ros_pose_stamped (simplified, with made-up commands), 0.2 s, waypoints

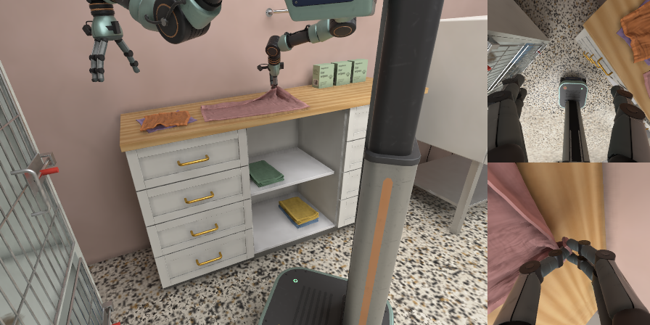R 421 -707 961, 19 -54 -82, 37 -74 57, 0, tips 0 -6 146, 12 5 148, -12 3 147. L 639 92 1149, 0 0 -100, 0 -100 0, 126, tips 0 75 145, 12 -74 147, -12 -74 147. Camera -54 730 1249, 39 -81 -44, -91 -40 -7
right_pose: {position: {x: 0.4206, y: -0.7067, z: 0.9607}, orientation: {x: 0.931, y: 0.209, z: 0.037, w: 0.296}}
right_gripper: {position: 0.0000}
right_thumb: {thumb_x: 0.0000, thumb_y: -0.0062, thumb_z: 0.1458}
right_index: {index_x: 0.0115, index_y: 0.0048, index_z: 0.1475}
right_middle: {middle_x: -0.0115, middle_y: 0.0033, middle_z: 0.1472}
left_pose: {position: {x: 0.6394, y: 0.0917, z: 1.1490}, orientation: {x: -1.000, y: 0.000, z: 0.001, w: 0.001}}
left_gripper: {position: 0.1261}
left_thumb: {thumb_x: 0.0000, thumb_y: 0.0751, thumb_z: 0.1454}
left_index: {index_x: 0.0115, index_y: -0.0741, index_z: 0.1465}
left_middle: {middle_x: -0.0115, middle_y: -0.0741, middle_z: 0.1465}

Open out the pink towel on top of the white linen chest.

right_pose: {position: {x: 0.4217, y: -0.7244, z: 0.9356}, orientation: {x: 0.917, y: 0.216, z: 0.060, w: 0.329}}
right_thumb: {thumb_x: 0.0000, thumb_y: 0.0244, thumb_z: 0.1252}
right_index: {index_x: 0.0115, index_y: -0.0210, index_z: 0.1323}
right_middle: {middle_x: -0.0115, middle_y: -0.0222, middle_z: 0.1325}
left_pose: {position: {x: 0.6393, y: 0.0914, z: 1.1490}, orientation: {x: -1.000, y: 0.000, z: 0.000, w: 0.000}}
